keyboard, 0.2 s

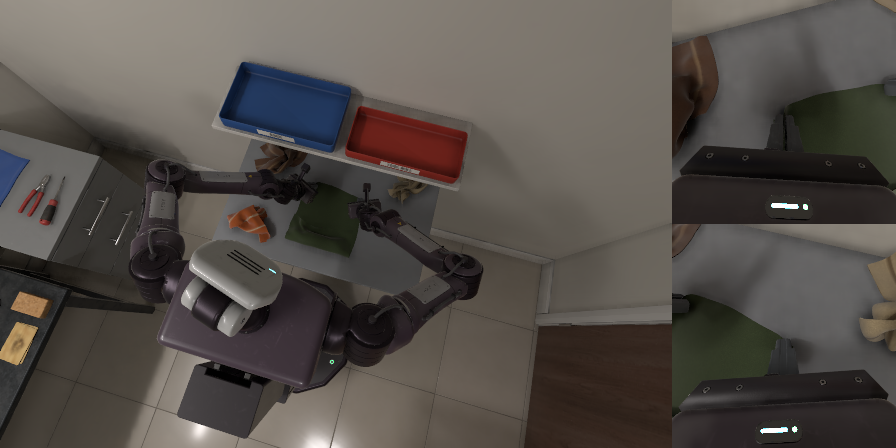R 91 1264 455, -9 82 57, 99 0 14, 0. L -83 1264 516, 39 82 42, 74 -1 -67, 3. Base. Camera 2041, 0 96 28, 100 0 0

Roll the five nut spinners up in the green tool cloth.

R> a3 r1 L> d2 s1
